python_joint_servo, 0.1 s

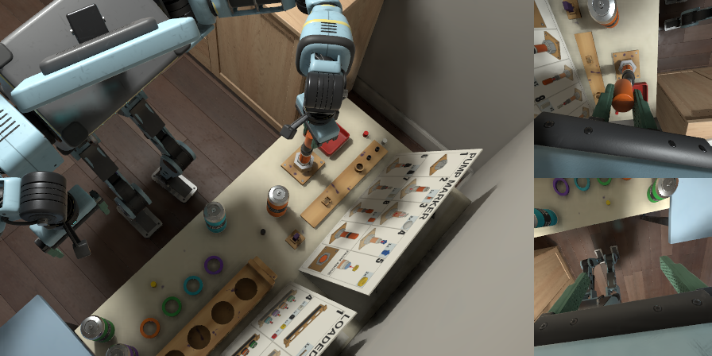R joints 24 131 36 124 139 -87 48, 333 -275 280, 0 0 -100, 0 -100 0, 110. L joints 141 41 -94 93 107 -99 -60, 524 225 209, 1 0 -100, -92 38 -1, 29. Torso joints 383. Base. Camera 765 -255 1328, -21 28 -94, 74 67 3
right.servo_j([0.422, 2.292, 0.622, 2.164, 2.427, -1.511, 0.833])
right.gripper.move(0.110)
left.servo_j([2.467, 0.720, -1.642, 1.627, 1.875, -1.734, -1.039])
left.gripper.move(0.029)
torso.move(0.383)
base.move(0.000, 0.000, 0.000)

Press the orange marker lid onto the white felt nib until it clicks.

right.servo_j([0.421, 2.293, 0.622, 2.162, 2.427, -1.511, 0.832])
left.servo_j([2.458, 0.759, -1.642, 1.679, 1.871, -1.729, -1.027])
left.gripper.move(0.018)
